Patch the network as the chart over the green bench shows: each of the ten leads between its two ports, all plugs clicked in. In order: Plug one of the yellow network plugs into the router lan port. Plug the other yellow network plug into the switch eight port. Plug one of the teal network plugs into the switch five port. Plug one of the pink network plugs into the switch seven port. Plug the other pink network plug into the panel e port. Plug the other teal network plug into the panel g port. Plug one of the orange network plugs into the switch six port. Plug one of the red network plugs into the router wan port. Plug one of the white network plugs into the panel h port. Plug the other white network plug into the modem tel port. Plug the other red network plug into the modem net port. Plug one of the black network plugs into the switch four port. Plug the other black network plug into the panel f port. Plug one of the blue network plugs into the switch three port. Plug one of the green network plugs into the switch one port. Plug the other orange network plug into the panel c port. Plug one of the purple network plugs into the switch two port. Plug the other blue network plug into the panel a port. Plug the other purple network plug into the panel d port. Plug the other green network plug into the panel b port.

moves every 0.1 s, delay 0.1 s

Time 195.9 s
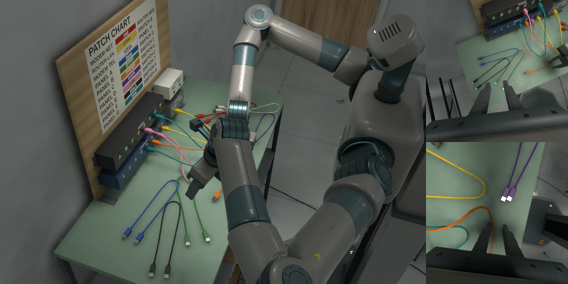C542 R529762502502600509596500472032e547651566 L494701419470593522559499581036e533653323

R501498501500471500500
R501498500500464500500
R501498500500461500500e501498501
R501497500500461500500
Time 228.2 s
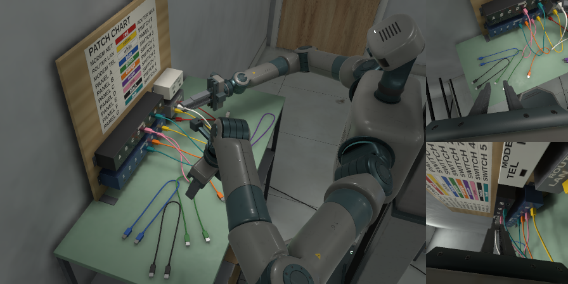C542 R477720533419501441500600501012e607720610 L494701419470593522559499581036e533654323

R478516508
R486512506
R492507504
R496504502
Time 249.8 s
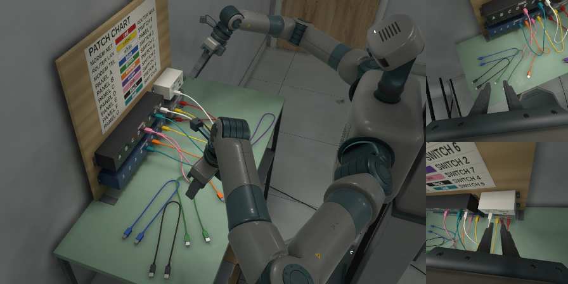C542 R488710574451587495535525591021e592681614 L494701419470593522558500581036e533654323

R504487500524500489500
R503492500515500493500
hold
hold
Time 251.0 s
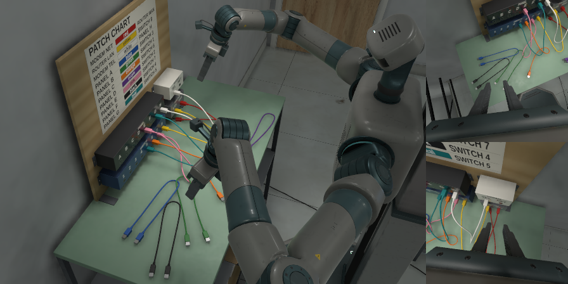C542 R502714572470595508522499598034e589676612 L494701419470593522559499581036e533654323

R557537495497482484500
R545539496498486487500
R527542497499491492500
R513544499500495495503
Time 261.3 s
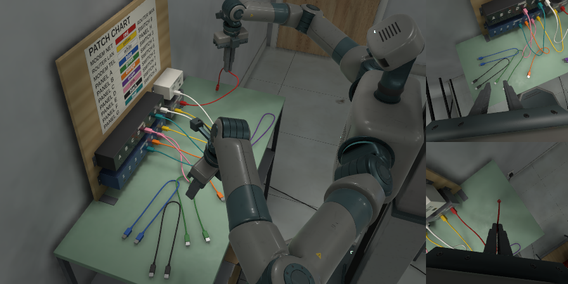C542 R524718597496600508591500541004e604672619 L494701419470593522559499581036e533653323

hold
hold
hold
hold
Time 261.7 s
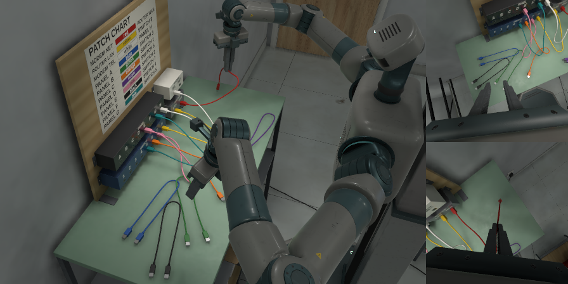C542 R524718597496600508591500541004e604672619 L494701419470593522559499581036e533653323

hold
hold
hold
hold
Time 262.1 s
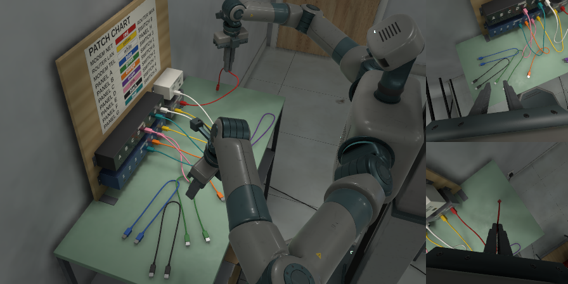C542 R524718597496600508591500541004e604672619 L494701419470593522559499581036e533653323

hold
hold
R501501501
R500504502
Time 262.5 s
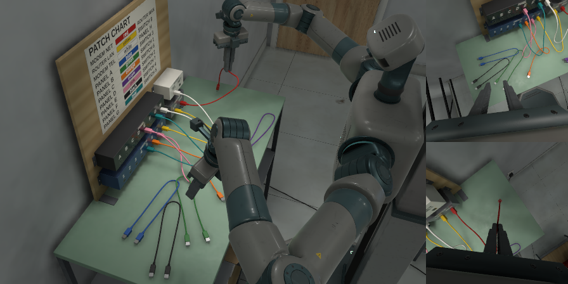C542 R524718597496600508591500542004e604672619 L494701419470593522559499581036e533653323

R499510503500498501500
R498514504500497501500
R498518503500497500500
R498520502500497500500
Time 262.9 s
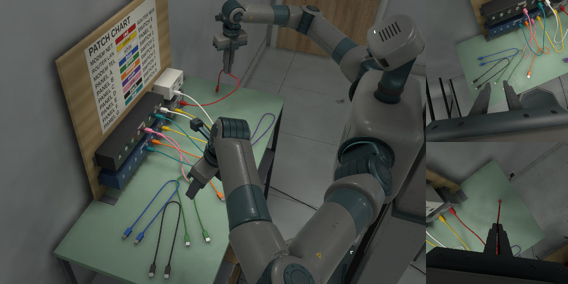C542 R523722598496600507590501544004e604674619 L494701419470593522559499581036e533653323

R501522496
R505524490501498501500
R508524485
R511525482
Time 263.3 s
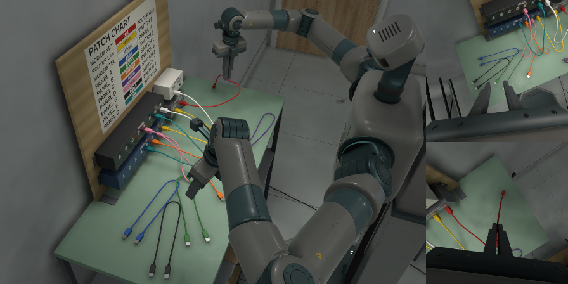C542 R523730595495600508589500546004e605678620 L494701419470593522559499581036e533653323

R511525480499500500500
R512526479
R511527479
R511527480
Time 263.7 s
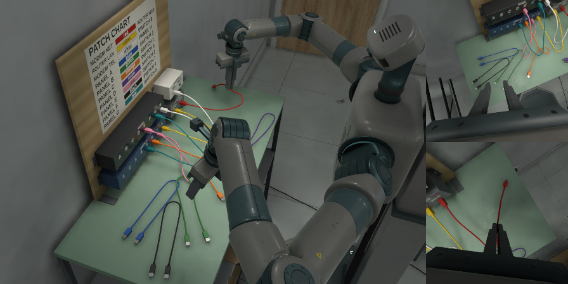C542 R527739589495600508589501546004e606682620 L494701419470593522559499581036e533653323

R510527481
R510527481
R509527482
R509527483
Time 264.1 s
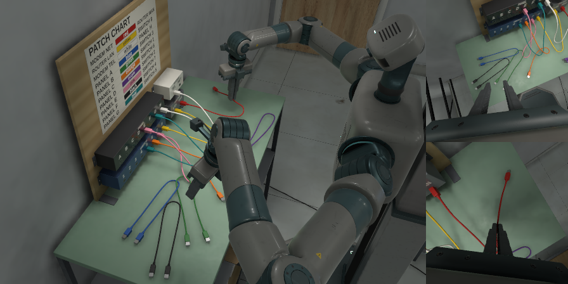C542 R529748583495600508589501546004e606686620 L494701419470593522559499581036e533653323

R508527485
R506526488
R505526490e498510498
R505524491
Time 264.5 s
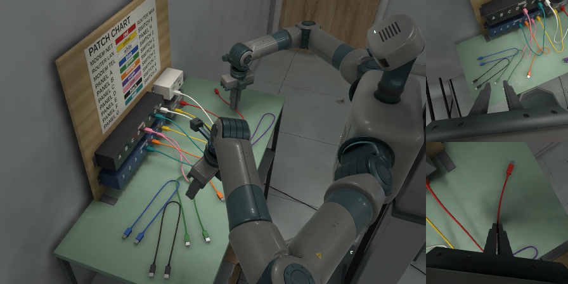C542 R531757579496600507589501546004e606690619 L494701419470593522559499581036e533653323

R504520493
R503513495
R502507497
hold
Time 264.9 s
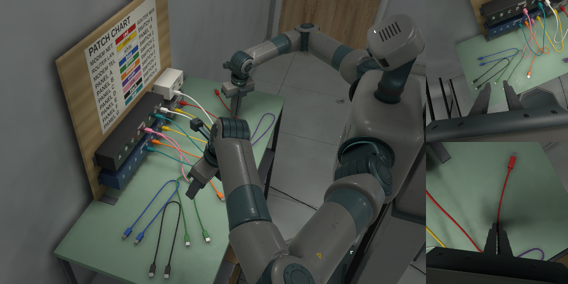C542 R532762577495600507589501546004e606692619 L494701419470593522559499581036e533653323

hold
hold
hold
R501499500500500500520
hold
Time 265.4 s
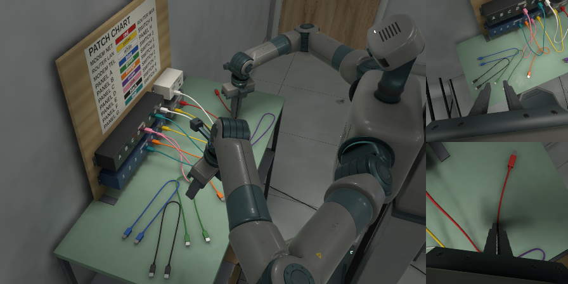C542 R532763577495600507589501546015e606692619 L494701419470593522559499581036e533653323

hold
hold
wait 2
R501497500
R501492499
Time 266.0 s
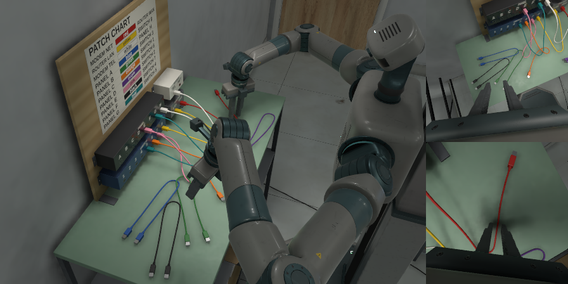C542 R532762577495600507589501546024e606692619 L494701419470593522559499581036e533653323

R501486499500500500504
R501481500
R500478502500500500508
R499476504
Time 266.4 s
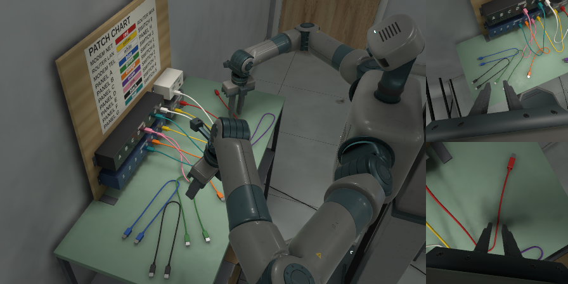C542 R532758576496600507589501546036e606690619 L494701419470593522559499581036e533653323

R498478505500500500504
R498482505
R499487504
R500492502
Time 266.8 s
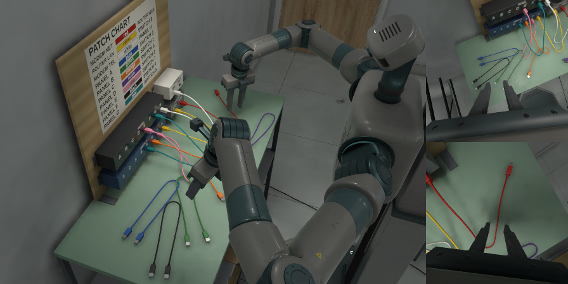C542 R531752578495600507589501546040e606687619 L494701419470593522559499581036e533653323

hold
hold
hold
R499495504502500501500
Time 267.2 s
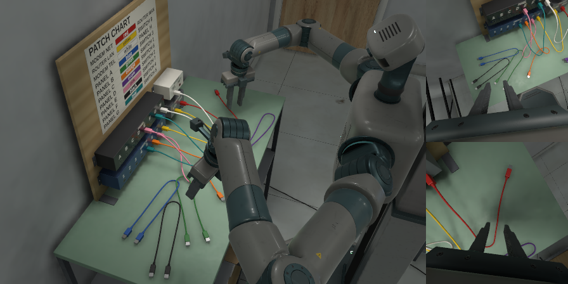C542 R531751578496600507589501546040e606687619 L494701419470593522559499581036e533653323

R497490509503501501500
R491482520506503503500
R486477532508505504497
R480477545511506506500
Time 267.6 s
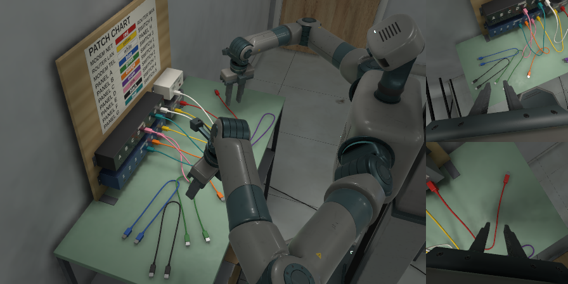C542 R529746584494599513590500543037e606685619 L494701419470593522559499581036e533653323

R476481554513507506500
R473492559514508506500
R473503560515508506500
R475515556514507506500
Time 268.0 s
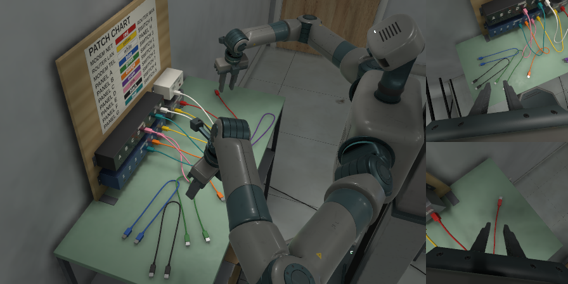C542 R521743602489596527593500536037e605683619 L494701419470593522559499581036e533653323

R479523549513506505500
R484523536510504504500
R490518524
R495511513504501502500
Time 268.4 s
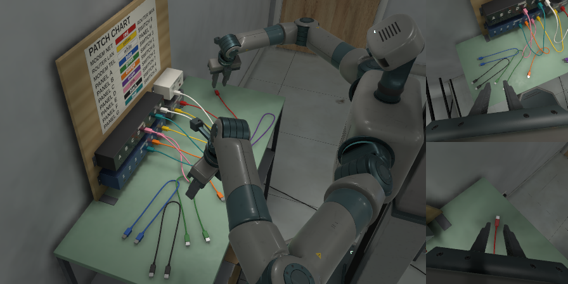C542 R515749615488591539595500531037e603686619 L494701419470593522559499581036e533653323

R498506506
hold
hold
hold
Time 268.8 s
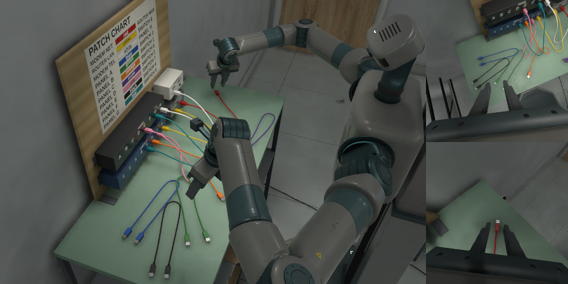C542 R514751617487591540595500530037e603687618 L494701419470593522559499581036e533653323

hold
R502503498500500500497
R503508497
R504516497e499505499
R503521498e499506499
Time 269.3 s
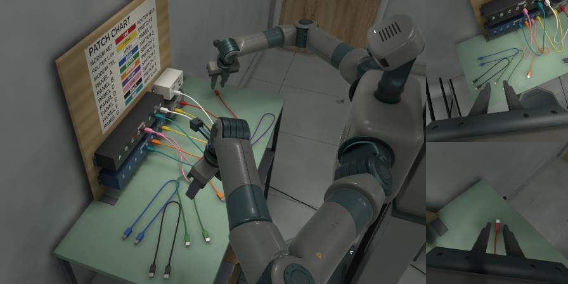C542 R514753616487591540595500530034e603688618 L494701419470593522559499581036e533653323

R502523501
R500521504
R500516504500500500497
R500510503
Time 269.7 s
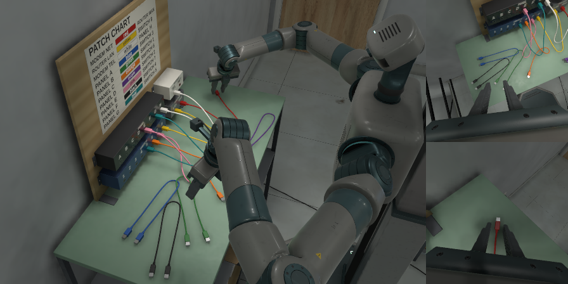C542 R515760617487591540595500530034e603690618 L494701419470593522559499581036e533653323

R500504502
hold
hold
hold
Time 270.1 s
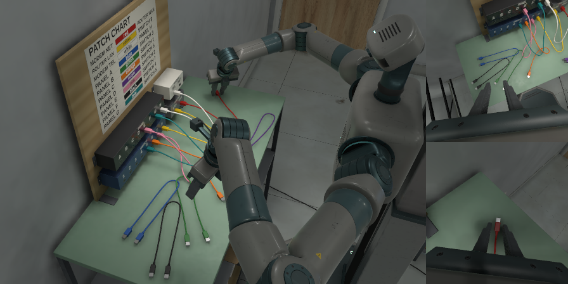C542 R514762617487591540595500530031e603691618 L494701419470593522559499581036e533653323

R501499500500500500469
hold
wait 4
R502495498
R502489495
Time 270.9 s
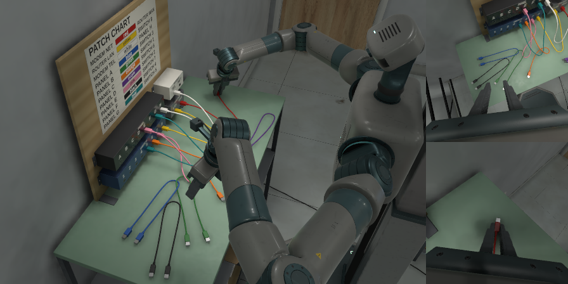C542 R514762617487591540595500530014e603691618 L494701419470593522559499581036e533653323

R502478490500498500500
R501469483500495500500
R498460475500488500500
R494455468500481500500
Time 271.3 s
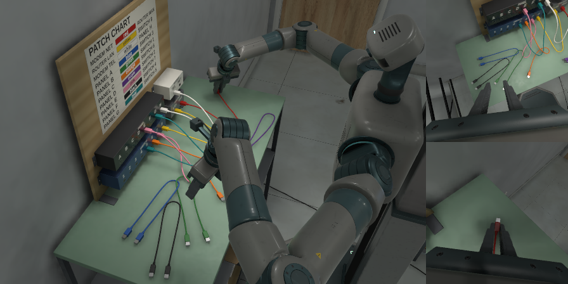C542 R515755614486591540594500533014e603687618 L494701419470593522559499581036e533653323

R488452462499474500500
R485453457499470500500
R483455453500468500500
R482457451500467500500
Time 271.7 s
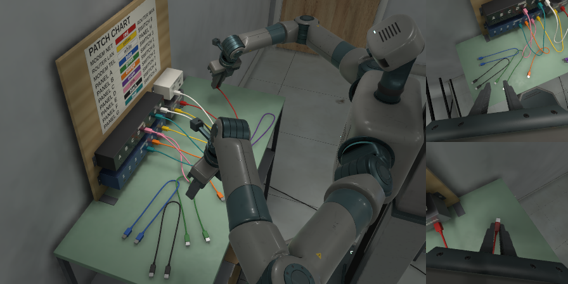C542 R510740602475591534581500558014e602681619 L494701419470593522559499581036e533653323

R481458449500467500500
R481458449500467500500
R480460449500470500500
R480464452500474500500
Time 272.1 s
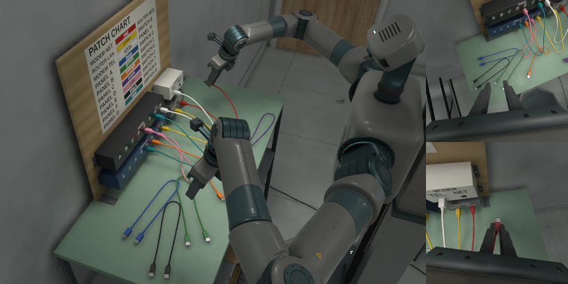C542 R504727586465591523555500584014e597675617 L494701419470593522558499581036e533653323

R476475462499481500500
R472488475
R468500490499494500500
R467509501
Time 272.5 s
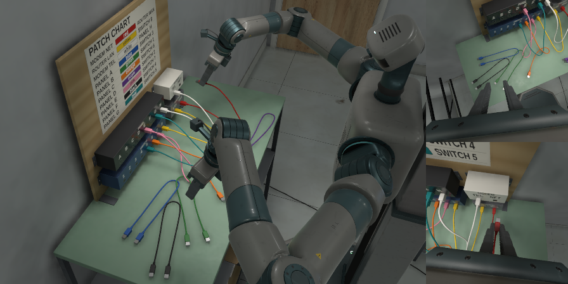C542 R495720574461591515537500593014e589673612 L494701419470593522558499581036e533653323

R471514507
R476514508
R484511506
R491508504
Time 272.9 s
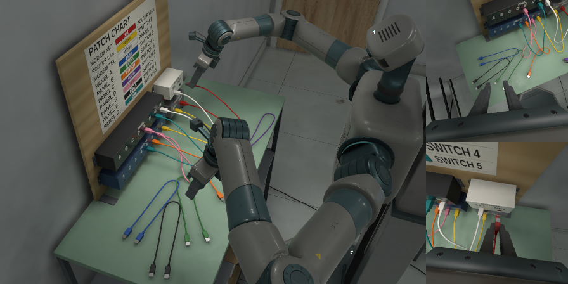C542 R486724576461591514535501594014e584675610 L494701419470593522559499581036e533653323

R496505503
hold
R500500501
hold
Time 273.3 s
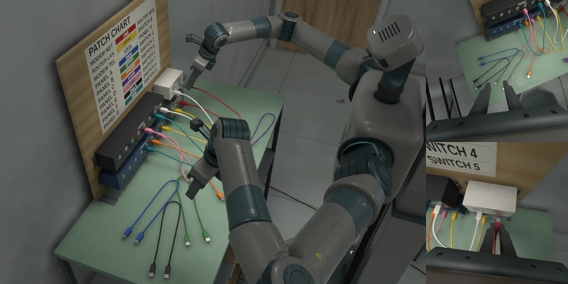C542 R484726577461591514535501594014e583676609 L494701419470593522559499581036e533653323

hold
R501499500
hold
hold
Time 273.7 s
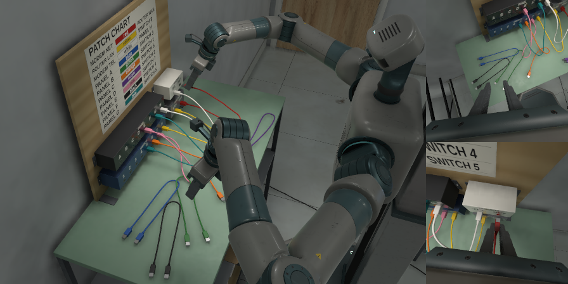C542 R484726577461591514535501594014e583676609 L494701419470593522559499581036e533653323

hold
hold
R499499501
R497498502
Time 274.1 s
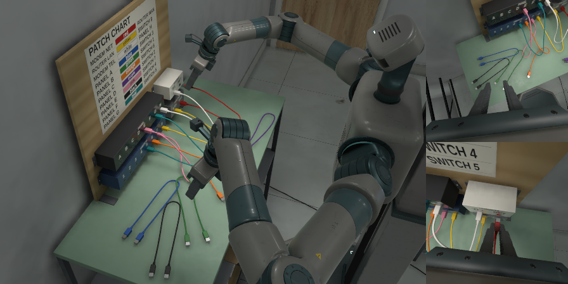C542 R484726577461591514535501594014e583676609 L494701419470593522559499581036e533653323

R495498503
R493498503e494497496
R493499503e494498496
R494499502e494498496
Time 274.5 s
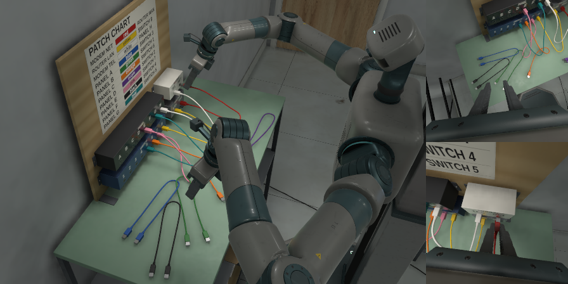C542 R482726578461591514535501594014e582675609 L494701419470593522559499581036e533653323

hold
hold
hold
R498498501
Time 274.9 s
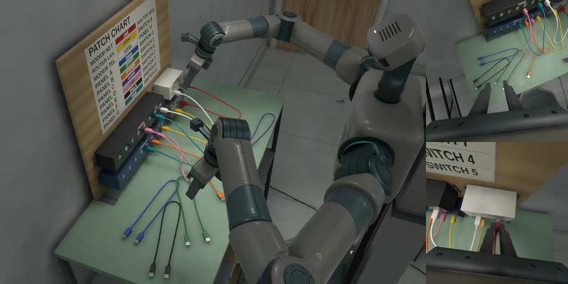C542 R481726578461591514535500594014e581675608 L494701419470593522559499581036e533653323

R496499502
R493499503
R491499504
R491499504
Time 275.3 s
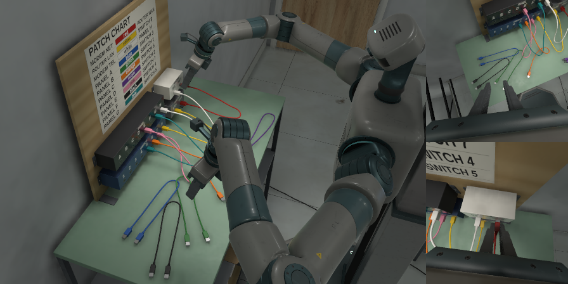C542 R480726578462591514535500594014e580675608 L494701419470593522559499581036e533653323

R491499504
R491499504
hold
hold
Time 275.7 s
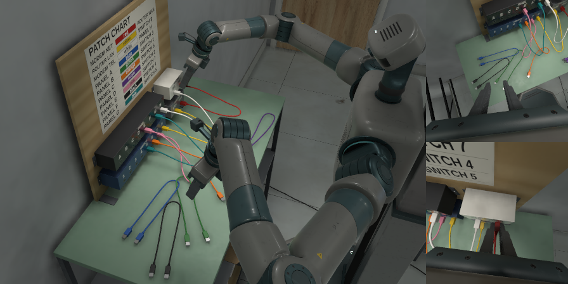C542 R478726579462592514535500594014e579675607 L494701419470593522559499581036e533653323

hold
hold
hold
R498499501
R500499500
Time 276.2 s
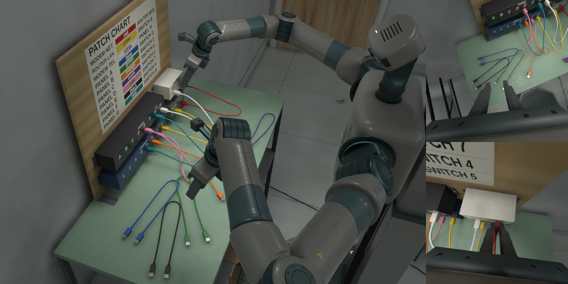C542 R478726579462592514535500594014e579675607 L494701419470593522559499581036e533653323

R501499500
R501499500501500502510
R501499500500500501509
hold
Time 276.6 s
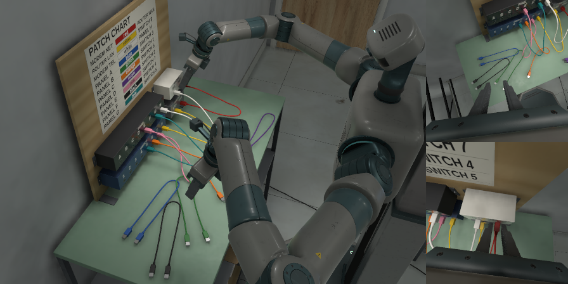C542 R478726579461591514535500594023e580675607 L494701419470593522558499581036e533653323

hold
R503498500
R504494499
R506489498
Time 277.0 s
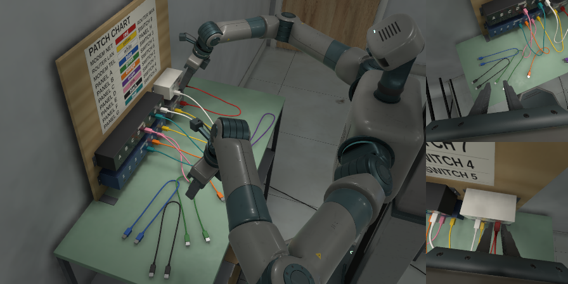C542 R479726579461591514535501594023e580675608 L494701419470593522558499581036e533653323

R507484498
R508483498
R506487499
hold
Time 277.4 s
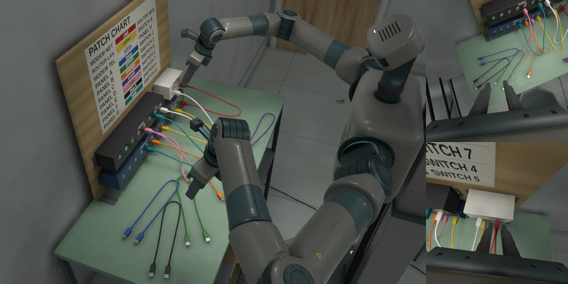C542 R480721578461591514535501594023e581673608 L494701419470593522559499581036e533653323

hold
hold
hold
R505496499 L499502499500496500500
R511491499500500500503 L496507497500490500500
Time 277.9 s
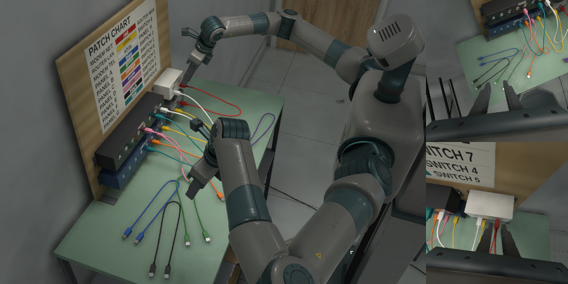C542 R481720578461591514535501594023e581672608 L494701419470593522558499581036e533653323

R524486499500498500500 L491516493500479501500
R538482500500496500500 L487524489500468501500
R554480501500494499500 L483531487500459501500
R566480502500493499504 L480536485500454502500e478497519
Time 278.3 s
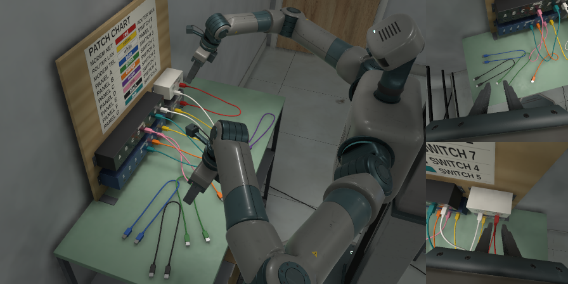C542 R489716577460591514533500594026e589671612 L490707417466593514537499593036e530654325

R574481502499492498500 L478538484500451502500e474496524
R577483503499492498500 L477538483500450502500e471497528
R578483503499492497500 L477538483500450502500e469499531
R578483502499492497504 L477539483500450502500e468503534
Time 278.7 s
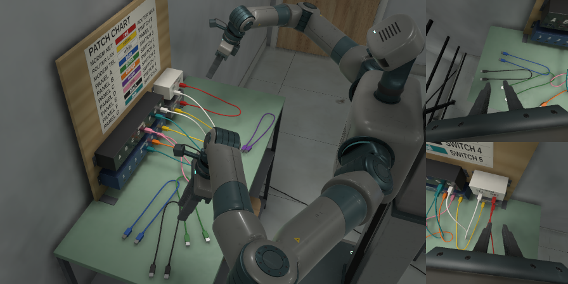C542 R511710578460591510525500597030e608669620 L483720412463593494484500599036e522653333

R579483502500491497500 L477539482499449502500e468505535
R578483502500491497500 L477539482499449502500e470508533
R575484502500492498500 L477539482499449502500e471509535
R568485501499494498500 L477540482498450502500e473514532
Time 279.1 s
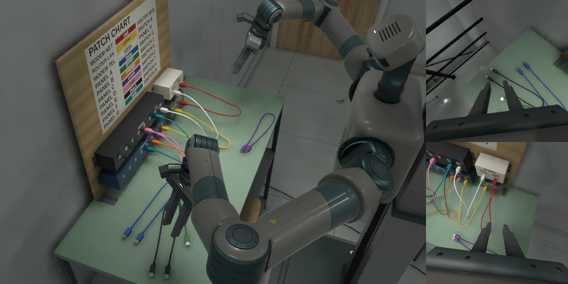C542 R536705578461592506516500599034e628667624 L475733406471592474433500574036e513655344

R554488501499495498500 L477541482498452502500e475517531
R538491500 L477540483499456502500
R522495500 L481533485499466501500
R511497499 L486524489499476501500
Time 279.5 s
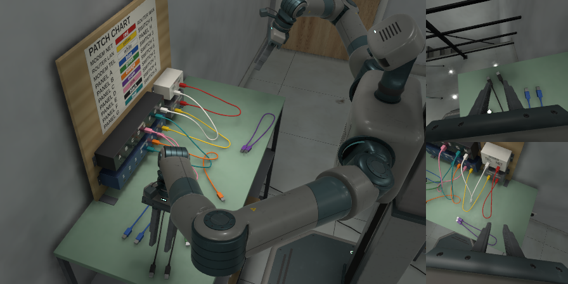C542 R552701578462592504511500599034e642667625 L467746401488591461405500530036e506660353

L492514493500487501500
L496507496500493501500
hold
hold
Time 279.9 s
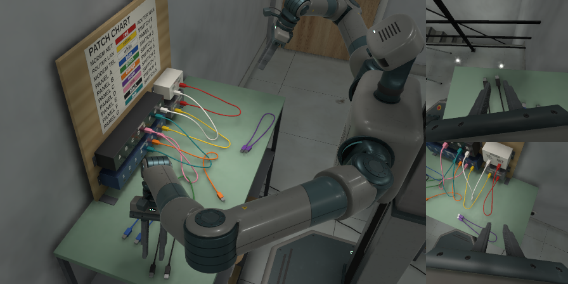C542 R554701578463593503510500599034e642667625 L464751399494591459401500514036e504662354

hold
hold
L500504500500499500497
L500509500500498500500
L499516499500496500500
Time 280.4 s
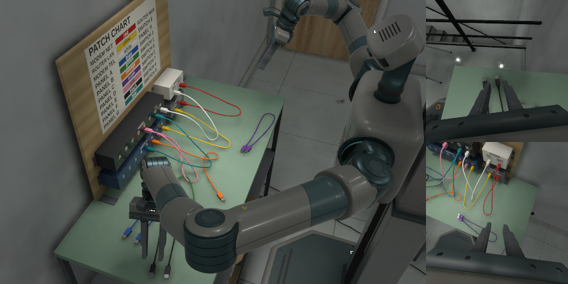C542 R554701578463593503510500599034e642667625 L464752399494591458401500513033e504663355

L498521497500495500500
L498522495
L499521493
L500515494
